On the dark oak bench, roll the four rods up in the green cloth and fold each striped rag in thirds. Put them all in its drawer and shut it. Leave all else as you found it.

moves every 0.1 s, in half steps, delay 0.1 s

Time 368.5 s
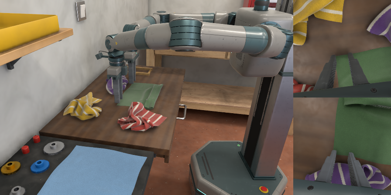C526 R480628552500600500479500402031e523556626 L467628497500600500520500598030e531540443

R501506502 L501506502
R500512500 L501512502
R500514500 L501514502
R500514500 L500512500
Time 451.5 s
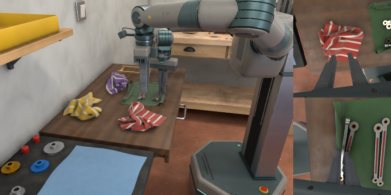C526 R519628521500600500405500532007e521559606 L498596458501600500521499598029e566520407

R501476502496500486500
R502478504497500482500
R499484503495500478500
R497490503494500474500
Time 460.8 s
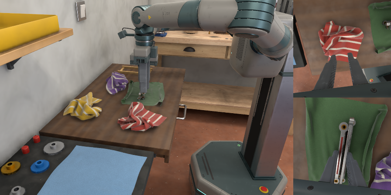C526 R496625525500600500401500513022e521556607 L498596458501600500521499598029e566520407

R501514502
R501510502500500500509
hold
R503500501500500500510
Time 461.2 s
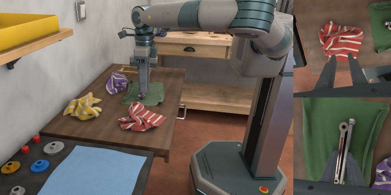C526 R496628526500600500401500513022e521558607 L498596458501600500521499598029e566520407

R503498501500500500503
hold
hold
R501498502500500500504
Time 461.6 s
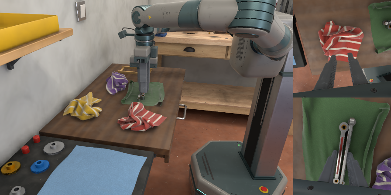C526 R496628526500600500401500513026e521558607 L498596458501600500521499598029e566520407

hold
R503498501500500500505
hold
hold
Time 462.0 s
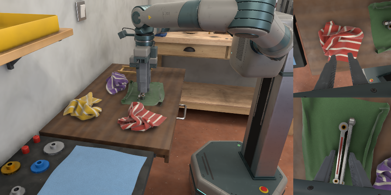C526 R496628526500600500401500513035e521558607 L498596458501600500521499598029e566520407

R501490502
R501482502
R501468502
R503462503
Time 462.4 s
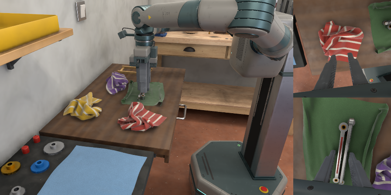C526 R496626525500600500401500513035e521557607 L498596458501600500521499598029e566520407

R503460503
R503464503
R501474502
hold
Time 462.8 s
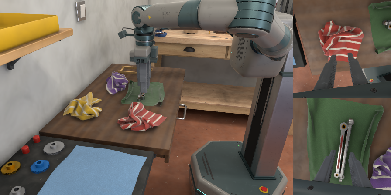C526 R496620526500600500401500513035e521553607 L498596458501600500521499598029e566520407

hold
hold
hold
R507498506500494500500 L504500505
R510498509500488500500 L504502509
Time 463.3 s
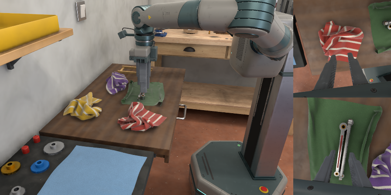C526 R496620526500600500401500512035e521553607 L498596458501600500521499598029e566520407

R514496513500482500500 L504504516
R515496515500478500500 L507506521
R519494518500474500500 L507508523
R521494519500470500500 L508510525
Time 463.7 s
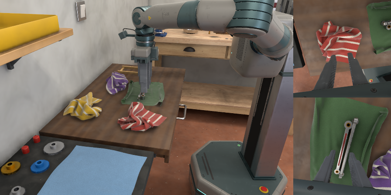C526 R498619528500600500400500500035e521553610 L499598460501600500521500598029e564520408

R523494523500468500500 L509510527e485496511
R526494526500464500500 L510512528
R527496528500462500500 L513512531
R529496529500460500495 L517514534500498500500
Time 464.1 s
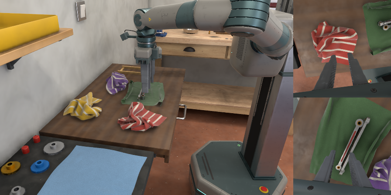C526 R502619531500600500402500481035e521552614 L500600465501600500521500598029e563519409

R529494529500458500500 L520514537
R530492531500456500500 L523514538
R532494530500454500500 L526516541500498500500
R533494532500452500500 L528518540500496500500
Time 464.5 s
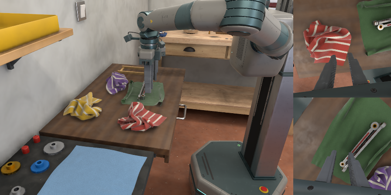C526 R507618536499600500410500457030e522552620 L503603471501600500520500598029e561520410

R532494530499452498500 L529518542
R531494533499452498500 L529518544500496500500e484496518
R530494531500452500500 L529520544501496502500e484496518
R530494531500452500500 L531520543500496500500e484496518
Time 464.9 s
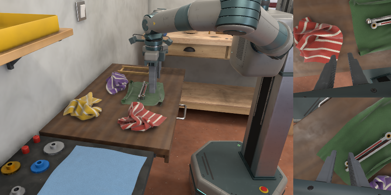C526 R511617540500600500423500436030e522552624 L507606477501600500518500598029e559519412

R529494529502454499500 L530520541500496500500
R529494527502456499500 L530520540500496500500
R528494525500456500500 L527522539
R526496526500458500496 L526522537500496500500
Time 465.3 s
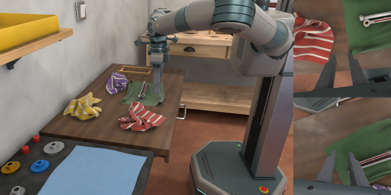C526 R516616545500600500445500416030e524552630 L512610484500600500515500599029e556519416

R525496522500460500500 L524522536
R522496521500462500500 L523522534500496500500
R519496518500466500500 L519522529
R515498515500468500500 L516522523502496499500
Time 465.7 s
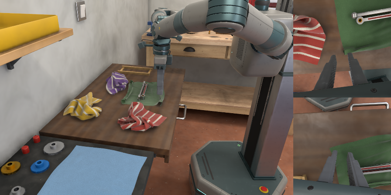C526 R519616548499600500463500407026e524552633 L515614489500600500513500599029e554519418

R513504514502470499500 L511522521
R512510512502472499500 L510524520
R511520511500474500500e501510508 L510526518500498500500e484506518
R510526509500474500500 L509526516500498500497
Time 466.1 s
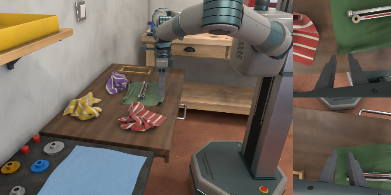C526 R521618551500600500481500402026e525553635 L517619493501600500512500599029e551521421

R508526508500478500500 L506522515
R507522506500482500500 L505518511
R506516504
hold
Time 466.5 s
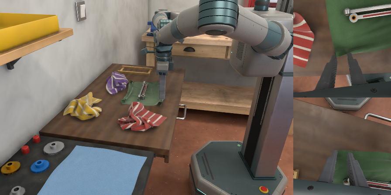C526 R522622552500600500492500400026e525555636 L518622494501600500511500599026e549522422

L503500501
L503500501
hold
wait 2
R501504502500498500500 L501504502
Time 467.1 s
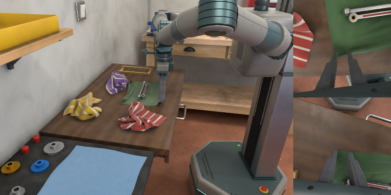C526 R522622552500600500493500400026e525556636 L518622494501600500511500599026e549522422

R501512502 L503512501
R503522501 L503522501500502500500
R503528501500496500500 L503528501
R503532501 L501532502498504501500
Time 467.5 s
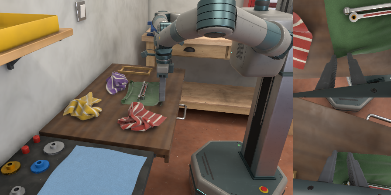C526 R522625552500600500494500400026e525557636 L518625494501600500512499599026e548523422

R503532501500496500500 L501532502
R503528503 L501526502501504502500
R503520503500498500500 L503520501
R503510501
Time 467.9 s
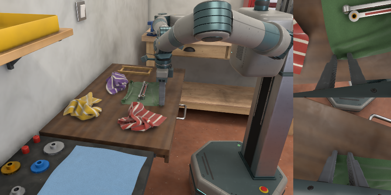C526 R522631552500600500496500400026e525561636 L518630495500600500514500599026e546527423

R503504501 L502506499
hold
hold
R503502501500500500497 L502504499499500498496
hold
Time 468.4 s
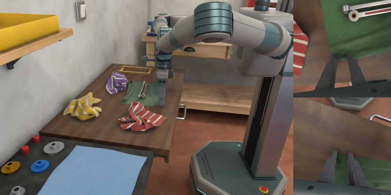C526 R522631552500600500496500400026e525561636 L518631495500600500514500599026e546527423

hold
R501502502499500498497 L503504501500500500500
hold
hold
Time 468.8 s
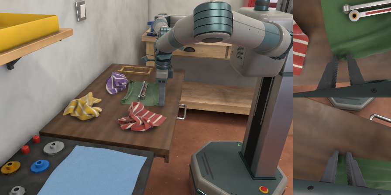C526 R522631552500600500496500400020e526561636 L517631494500600500514500599022e546527423

L503504501500500500497
L503504501500500500509
hold
R503502501500500500503
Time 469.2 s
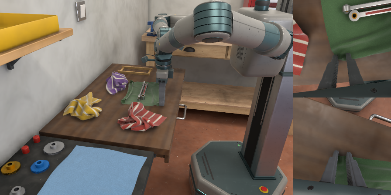C526 R522631552500600500496500400020e526562637 L517631495500600500514500599021e546527423

R503502501500500500497 L503504501502500499496
hold
R502502499
hold
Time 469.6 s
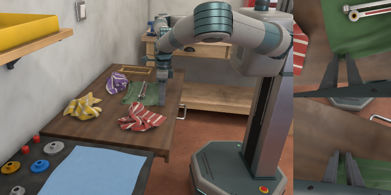C526 R522631552500600500496500400017e526562637 L517631495500600500514500599018e546527423

R502502499500500500496 L503504501500500500495
R501502497 L503504503
R501502497500500500497 L503504503500500500496
R502502495 L504504505
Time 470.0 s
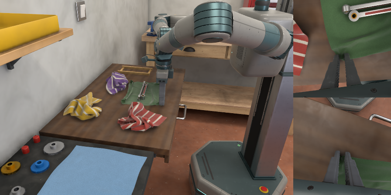C526 R522631551500600500496500400011e525562636 L517631495500600500514500599010e546527423

R501502493500500500497 L504504505499500498497
R501502493 L502504506
R501502493500500500497 L504504505
hold
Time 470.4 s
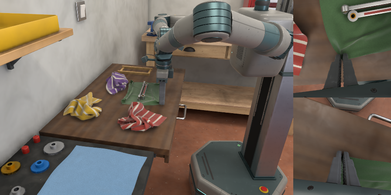C526 R522631550500600500496500400006e525562635 L518631495500600500514500599006e546527424

R502502499500500500505
L503504503
R503502501500500500495
R502502499
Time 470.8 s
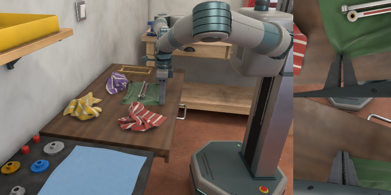C526 R522631550500600500497500400004e525562634 L518630495500600500514500599006e546527424

hold
hold
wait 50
R498496501499500498500 L500496504
R496486502 L495486504
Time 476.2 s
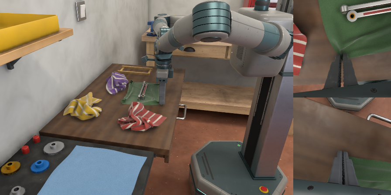C526 R522631550499600500497500400002e525561634 L518630495500600500514500599006e545527424

R493476503498500496500 L490474506501500497490
R489466505 L487464505e501478508
R487462505500500496500 L485458506500500496500e497478514
R484462504500500494500 L481458506498500494500
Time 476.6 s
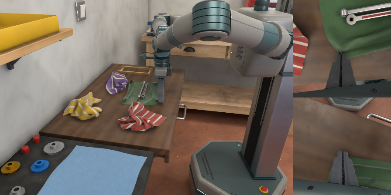C526 R521627550501600499497500400002e525559635 L516627496502600500514500599002e546524425

R478464505499500492500 L474460506499500492500
R474466505497500488500 L470462506497500488500
R467466505496500484500 L465464504496500484500
R463468505494500481500 L458464504494500481500
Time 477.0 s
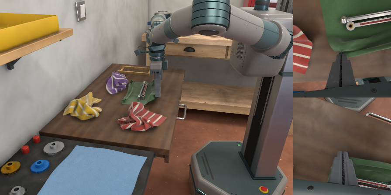C526 R518622550506600499497499400002e525557635 L512621497506600499514500599002e545523427

R459472506495500478500 L457470505494500476500
R457480507494500476500 L455478506494500474500
R458488504495502474500 L455488506494500474500
R458494504495506474500 L454494504494500474500
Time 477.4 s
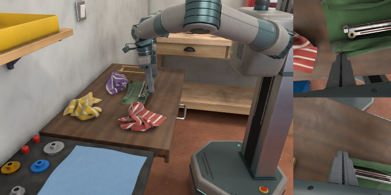C526 R510617551520598496496496400002e525557634 L504616498521598496514501599002e538524437

R459500506497510473500 L456500503494498474500
R461502506497512473500 L456504503493498473500
R463504505497510473500 L460506504493498473500
R467504505498508475500 L464508502492498475500
